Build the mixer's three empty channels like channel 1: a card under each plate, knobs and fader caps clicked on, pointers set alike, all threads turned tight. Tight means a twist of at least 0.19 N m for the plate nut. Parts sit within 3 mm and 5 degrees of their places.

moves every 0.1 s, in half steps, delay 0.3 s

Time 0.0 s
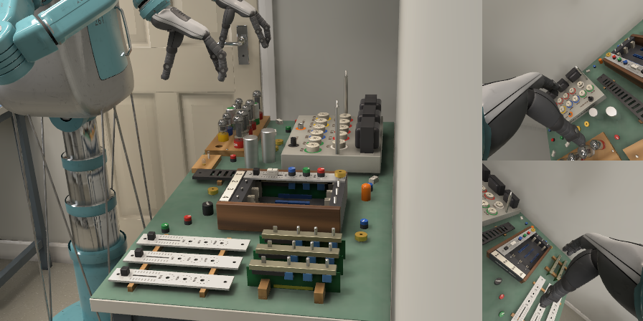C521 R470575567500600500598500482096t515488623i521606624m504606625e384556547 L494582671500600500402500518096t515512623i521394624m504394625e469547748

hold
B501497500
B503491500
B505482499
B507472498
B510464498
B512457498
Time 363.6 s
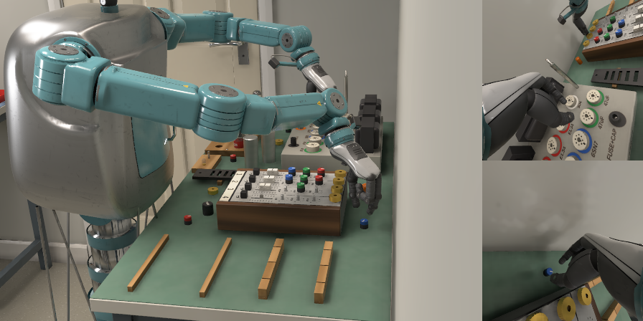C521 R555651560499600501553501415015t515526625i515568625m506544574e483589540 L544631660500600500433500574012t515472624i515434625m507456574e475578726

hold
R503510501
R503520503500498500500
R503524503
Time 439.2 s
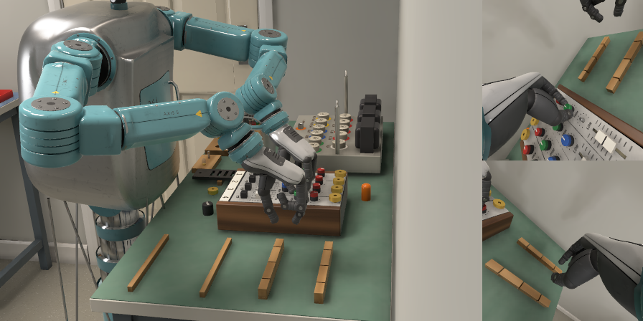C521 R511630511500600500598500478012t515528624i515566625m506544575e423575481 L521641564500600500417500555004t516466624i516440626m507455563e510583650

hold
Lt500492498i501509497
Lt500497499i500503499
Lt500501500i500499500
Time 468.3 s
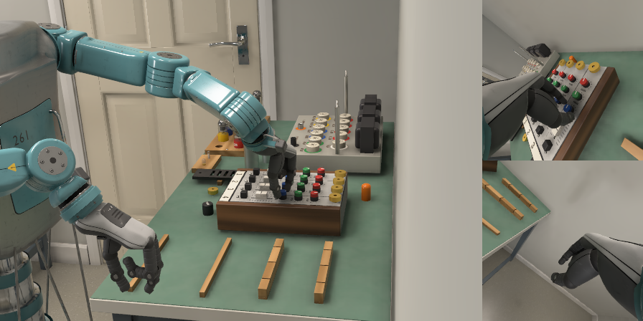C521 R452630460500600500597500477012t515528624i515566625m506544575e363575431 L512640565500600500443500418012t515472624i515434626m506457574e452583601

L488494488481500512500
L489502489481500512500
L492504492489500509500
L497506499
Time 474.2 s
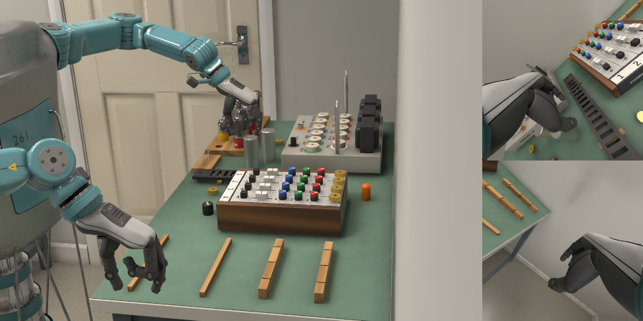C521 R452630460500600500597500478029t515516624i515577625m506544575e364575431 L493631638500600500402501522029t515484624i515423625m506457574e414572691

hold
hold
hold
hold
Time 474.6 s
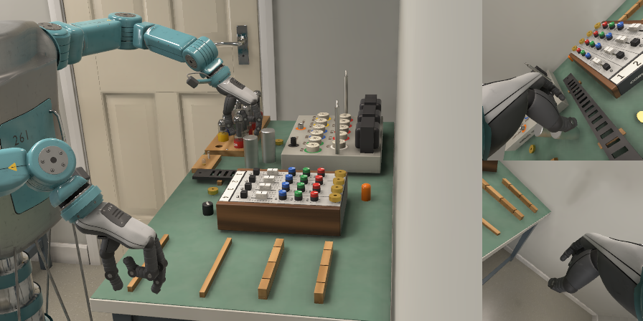C521 R452630460500600500597500478029t515516624i515577625m506544575e364575431 L493631638500600500402500522029t515484624i515423625m506457574e414572691

done
